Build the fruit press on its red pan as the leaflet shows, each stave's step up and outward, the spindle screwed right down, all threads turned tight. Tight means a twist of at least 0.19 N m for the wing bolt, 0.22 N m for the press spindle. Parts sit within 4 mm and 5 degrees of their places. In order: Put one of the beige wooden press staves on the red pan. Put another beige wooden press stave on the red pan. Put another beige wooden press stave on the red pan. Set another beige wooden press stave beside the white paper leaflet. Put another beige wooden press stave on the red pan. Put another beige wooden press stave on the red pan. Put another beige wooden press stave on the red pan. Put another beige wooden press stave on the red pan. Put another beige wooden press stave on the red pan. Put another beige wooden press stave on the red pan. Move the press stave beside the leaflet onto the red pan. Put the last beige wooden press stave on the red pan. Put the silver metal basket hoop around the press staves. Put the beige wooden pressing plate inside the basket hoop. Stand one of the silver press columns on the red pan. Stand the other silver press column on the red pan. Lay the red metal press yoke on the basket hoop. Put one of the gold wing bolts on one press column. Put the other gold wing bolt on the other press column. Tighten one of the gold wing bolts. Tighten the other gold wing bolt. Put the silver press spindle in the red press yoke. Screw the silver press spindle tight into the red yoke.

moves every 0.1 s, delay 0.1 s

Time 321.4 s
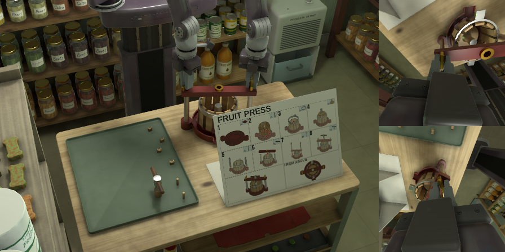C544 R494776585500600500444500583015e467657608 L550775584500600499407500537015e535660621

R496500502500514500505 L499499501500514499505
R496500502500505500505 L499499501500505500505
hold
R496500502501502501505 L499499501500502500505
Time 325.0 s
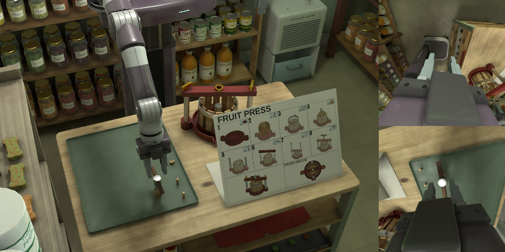C544 R471796504506598483405500467037e447706571 L567763687500600499519499402037e546639684

hold
R500499501
hold
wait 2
R499505500
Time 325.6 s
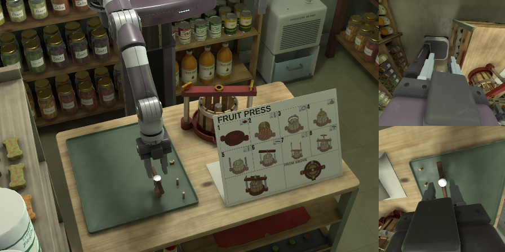C544 R471796504506598483405500467037e448706571 L567763687500600499519499402037e546639684

R499511500500500501500
R499515500
R499516500
R499515501
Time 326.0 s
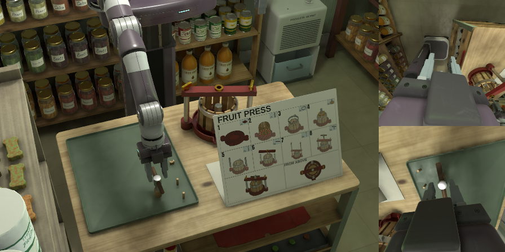C544 R471801504505599484406499467037e448712572 L567763687500600499519499402037e546639684

R499512501
R500507501
R500501500500499500462
R499499501
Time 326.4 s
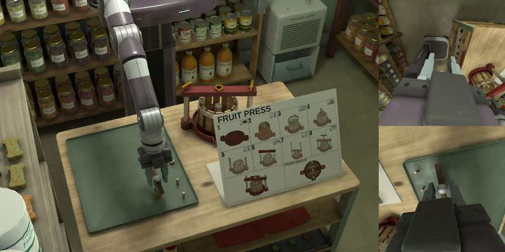C544 R471806504505599484406499467037e447719572 L567763687500600499519499402037e546639684

hold
hold
R499498501
R499491501
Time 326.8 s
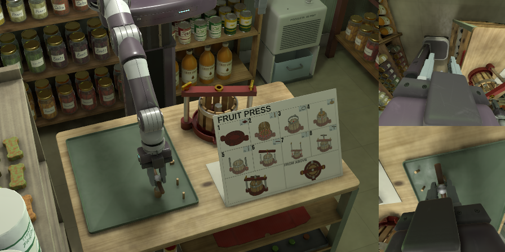C544 R471806504505599484406500467025e447720572 L567763687500600499519499402037e546639684

R499483501
R501472504500499500500
R503465509500497500500
R509467519501491500500
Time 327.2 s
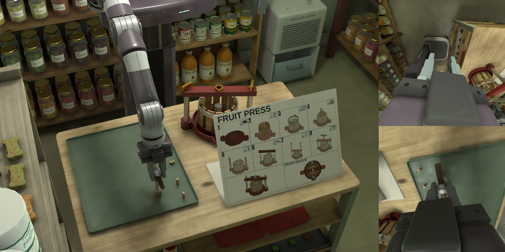C544 R471798504505599484406499465025e448711572 L567763687500600499519500402037e546639684

R516473530502485501500
R522476539502480502500
R526476545502476502500
R528476549502474501500
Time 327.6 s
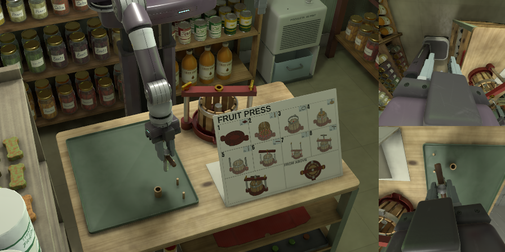C544 R479787517507599486417498444025e452691575 L567763687500600499519500402037e546639684

R528476549502474501500
R528476549502474501500
R528477548502474501500
R528477548502474500500
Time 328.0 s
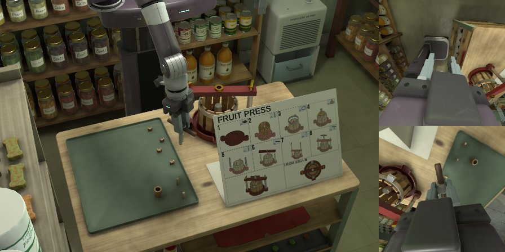C544 R492777537510599491443498418025e458675585 L567763687500600499519500402037e546639684

R528477548502473499500
R528476548502474499500
R528476549501474499500
R528476549501474498500
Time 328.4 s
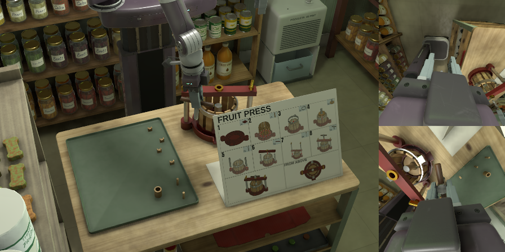C544 R505768557512599497478500402025e463664596 L567763687500600499519500402037e546639684

R527476548501473498500
R527477546501474498500
R525479543501476497500
R521485535500481497500
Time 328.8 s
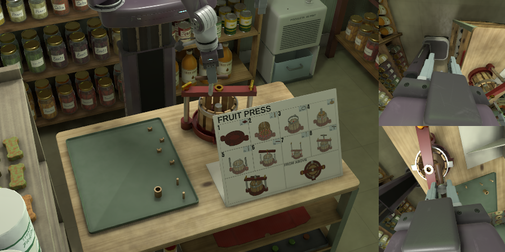C544 R517759576515599503516501401025e467656607 L567763687500600499519500402037e546639684

R515492526500486498500
R508500515501492499500
R504505506
R501505501
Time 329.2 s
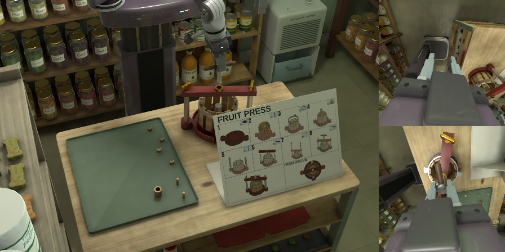C544 R523757586516599506533500405025e469654613 L567763687500600499519499402037e546639684

hold
hold
hold
hold
R498503500498500501500
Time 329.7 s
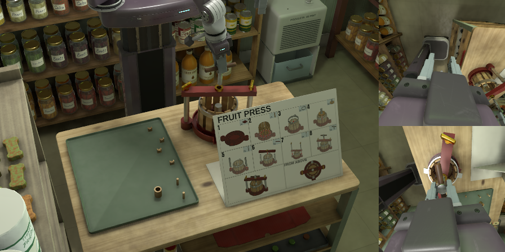C544 R523758585516599506533501405025e470655612 L567763687500600499519499402037e546639684

R497507499
R497508499498500501500
R498507499
R499507500
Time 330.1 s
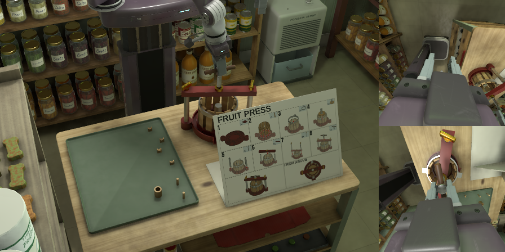C544 R523761585515599504532499405025e471656612 L567763687500600499519499402037e546639684

R498507500
R499503500
hold
R498500500
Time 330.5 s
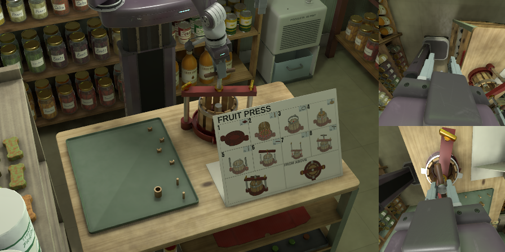C544 R523763585514599504532499405025e472658612 L567763687500600499519499402037e546639684

hold
R498500500500503500500
R498500499500519499500
R498501499500537499500
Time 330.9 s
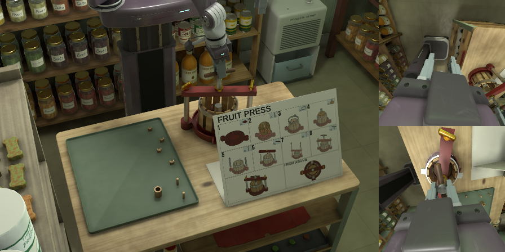C544 R523763585515599503528499404025e472658612 L567763687500600499519499402037e546639684

R498501498500546499500
R498501498500547500500
R497501498501547499500
R497501498501547499500
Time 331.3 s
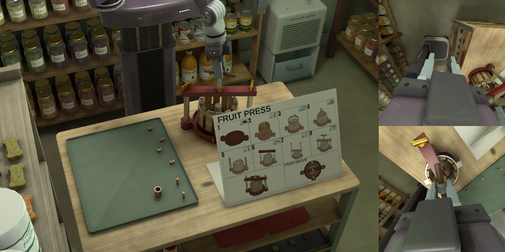C544 R523764585514599493463499407025e473656614 L567763688500600499519499402037e546639684

R497501498501547499500
R496501498501547499500
R496501498501547499500
R496500498501544500500
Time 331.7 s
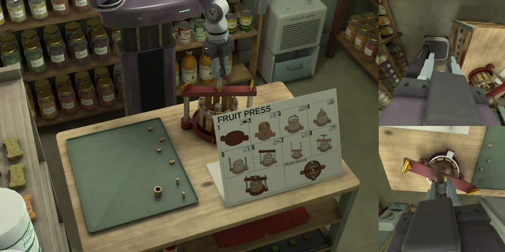C544 R523764585508599485412500452025e474657617 L567763688500600499519499402037e546639684

R496497498501528500500
R496494498
R496493498
hold
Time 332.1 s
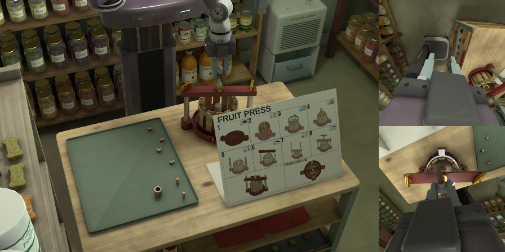C544 R522764585503599485401500484025e476658617 L567763687500600499519499402037e546639684

hold
R496493498499501500513
hold
hold
hold
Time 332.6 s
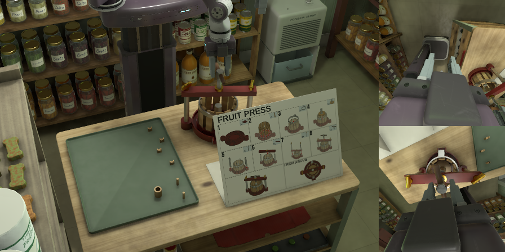C544 R522763584503599484401500485038e475657617 L567763687500600499519499402037e546639684

R501497501
R501491501
R498487501501500500500
R492487501502500500500
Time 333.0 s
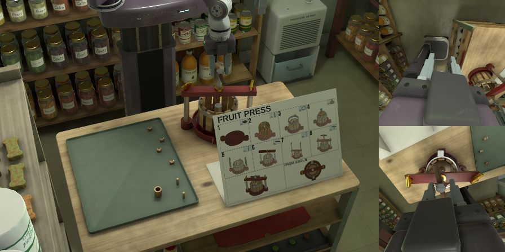C544 R522761584502599484401500485038e475656618 L567763687500600499519499402037e546639684

R485490500505499500500
R477495500508500501500
R475499500509500502500
R479500500508500502500
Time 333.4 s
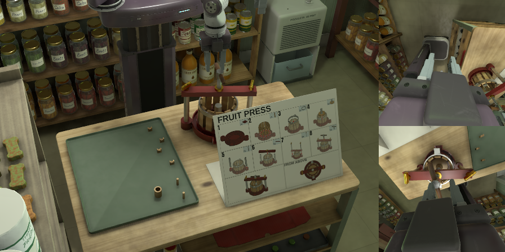C544 R516757584502600491401501485038e471652616 L567763687500600499519499402037e546639684

R487504500506500501462
R494510500
R498515501
R499516501
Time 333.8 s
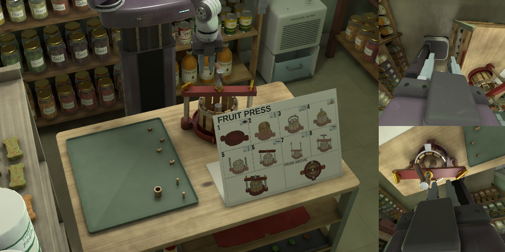C544 R511759584500600500401500484006e469653613 L567763687500600499519499402037e546639684

R499512500
hold
hold
hold
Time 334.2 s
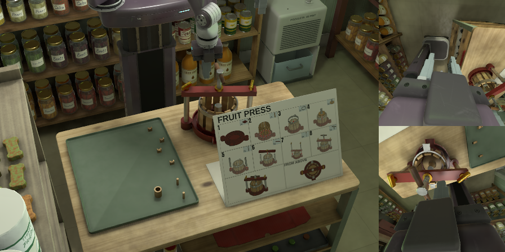C544 R511765584500600500401500484000e471656612 L567763687500600499519499402037e546639684

hold
R504499516
R511500531500499500500
R521500531500495500500
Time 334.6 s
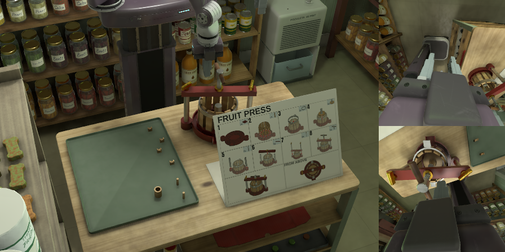C544 R512764588500600499401500484000e471656613 L567763687500600499519500402037e546639684

R530500521500491500500
R535500506500488500500
R536501492500486500500
R530501478501486499500
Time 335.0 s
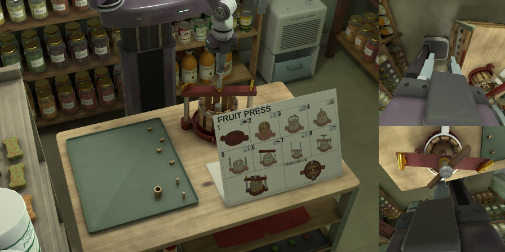C544 R525765595499600499404499471000e478659618 L567763688500600499519499402037e546639684

R520501468501486499500
R505500462500486499500
R490501463499486499500
R476501470499486499500
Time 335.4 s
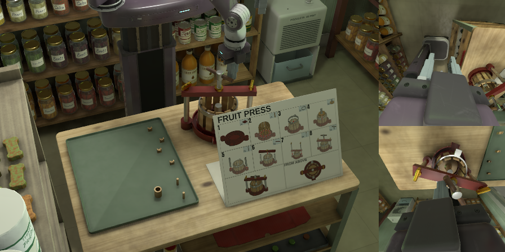C544 R532766581499600500413500451000e482668612 L567763687500600499519499402037e546639684

R467501480499486499500
R462501495499487500500
R461501509500487500500
R468501523500486501500
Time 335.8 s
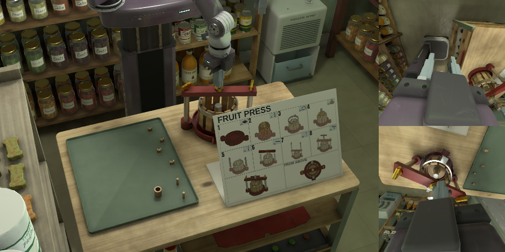C544 R518767575501600499424500435000e476664607 L567763687500600499519499402037e546639684

R477501533500486501500
R492501538500486501500
R506501538500486501500
R521501531500486501500
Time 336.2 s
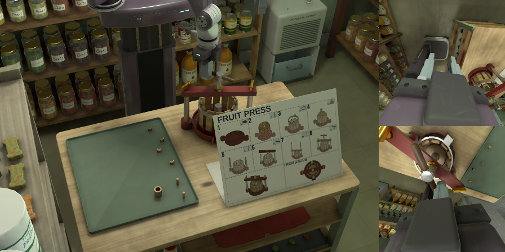C544 R512767588501600499440500420000e472657613 L567763687500600499519499402037e546639684

R531501521501486500500
R536501506501486500500
R536500492500487500500
R530500478500487499500
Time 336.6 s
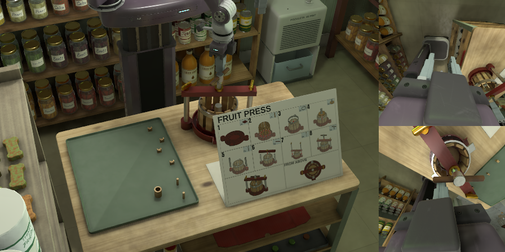C544 R525768595499600499457499410000e479661618 L567763688500600499519499402037e546639684

R520501468500486499500
R505501462500486499500
R491501463500486499500
R477501469499486499500
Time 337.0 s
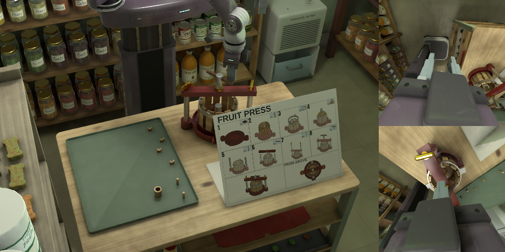C544 R532769581500600500477500403000e483670611 L567763687500600499519499402037e546639684

R466501480499486499500
R462501495499486500500
R461501509500487500500
R467501523500487500500
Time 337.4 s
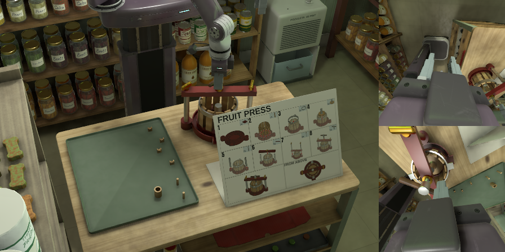C544 R518770575500600499497499400000e477666606 L567763687500600499519500402037e546639684

R478501533500486501500
R493501538500486501500
R506501538500486501500
R520501531500486501500
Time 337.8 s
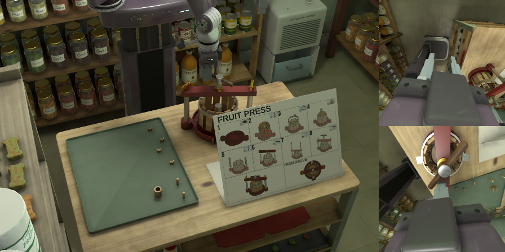C544 R512770588500600499518499402000e473659612 L567763687500600499519499402037e546639684

R530501520500486500500
R536501506501487499500
R536500492501486499500
R530500478500486500500
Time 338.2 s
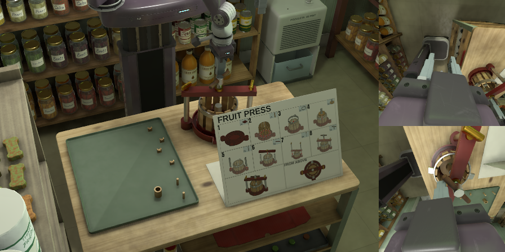C544 R525771595500600500537500407000e480663617 L567763688500600499519499402037e546639684

R520501468500486500500
R506501462500486499500
R491501462500487499500
R477501469499487499500
